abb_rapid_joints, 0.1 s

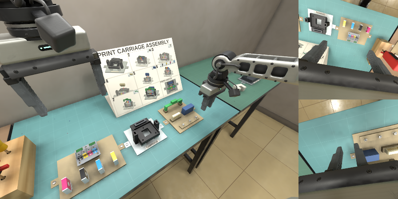R joints 92 70 -102 95 -90 81 -171, 435 -396 64, -1 0 -100, -26 97 0, 29. L joints 117 27 -86 106 -63 98 -82, 354 61 289, 0 0 -100, -28 96 0, 102. Torso joints 420. Base. Camera 121 -26 452, 73 -23 -65, -30 -95 0
T_ROB_R: MoveAbsJ [91.7,70.0,-101.6,94.6,-90.2,80.5,-170.6], vmax, fine, tool0;
T_ROB_R: g_MoveTo 29.2;
T_ROB_L: MoveAbsJ [116.6,26.9,-86.3,105.7,-62.7,98.2,-82.3], vmax, fine, tool0;
T_ROB_L: g_MoveTo 102.0;
Set_torso [419.8];
Set_base [0.0,0.0,0.0];

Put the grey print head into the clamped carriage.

T_ROB_R: MoveAbsJ [91.7,70.0,-101.6,94.6,-90.1,80.5,-170.6], vmax, fine, tool0;
T_ROB_R: g_MoveTo 18.9;
T_ROB_L: MoveAbsJ [115.3,29.0,-88.8,107.4,-64.8,96.0,-74.9], vmax, fine, tool0;
T_ROB_L: g_MoveTo 91.0;
